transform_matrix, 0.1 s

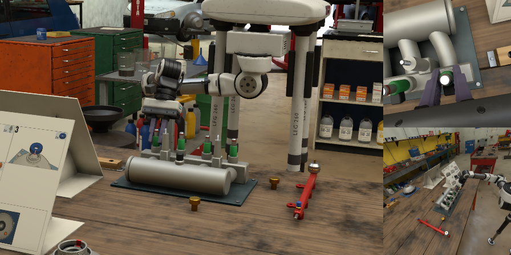R 679 -187 106, 48 0 -88, 1 -100 0, 19. Base. Camera 2263 427 575, -92 -29 -24, -31 95 4
matrix: 0.879 0.006 0.477 0.679 0.006 -1.000 0.002 -0.187 0.477 0.001 -0.879 0.106; gripper: 0.019
base: 0.000 0.000 0.000

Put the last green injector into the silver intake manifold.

matrix: 0.883 0.006 0.470 0.679 0.005 -1.000 0.003 -0.187 0.470 -0.001 -0.883 0.107; gripper: 0.000
